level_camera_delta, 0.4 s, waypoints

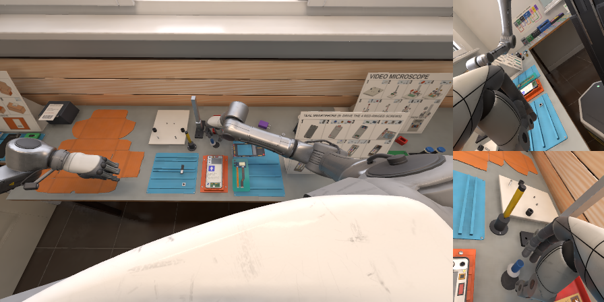R -56 679 468, 1 100 -5, -83 4 56, 38, tips 14 24 134, 25 78 135, 7 78 136, -11 43 71. L -407 582 217, 31 95 0, -95 31 0, 0, tips 23 -48 87, 19 -52 134, 6 -47 80, -11 -44 71. Base. Head -18 60. Camera 744, 0 87 50, 100 0 0

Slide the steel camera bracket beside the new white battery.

R500496500500500500501t500499501i500500500m500499499r500500500 L500500500500500500500t500500500i499499500m500500500r500500500 B500500500 E501500
